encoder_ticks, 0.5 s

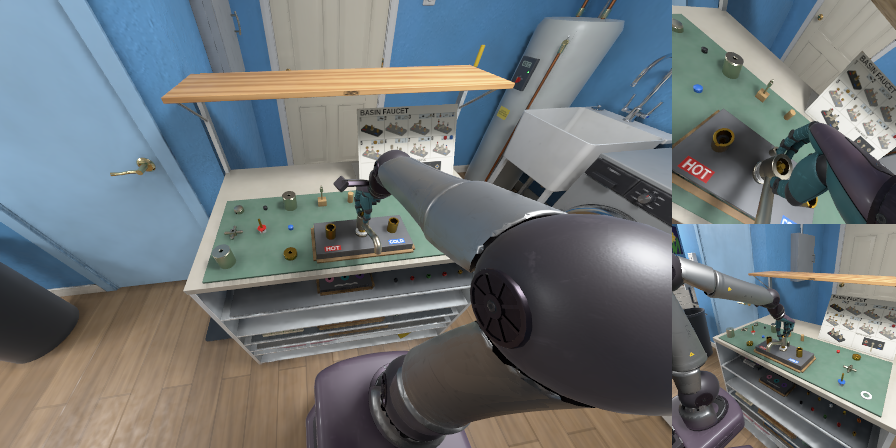R joints 14 0 10 110 6 36 -10, 488 0 122, -6 0 -100, 100 4 -6, 30, tips 15 24 124, 24 68 125, 6 70 125, -10 43 55, -22 42 51. Torso joints 552. Base. Head -7 46. Camera 21 143 579, 69 -9 -72, -13 -99 0
2205,2047,2163,3304,2118,2461,1934,30,15,24,124,24,68,125,6,70,125,-10,43,55,-22,42,51,552,0,0,2048,1963,2570

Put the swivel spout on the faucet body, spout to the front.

2204,2059,2163,3324,2118,2430,1932,15,17,48,117,22,57,122,6,59,121,-10,43,55,-21,41,51,552,0,0,2048,1963,2570
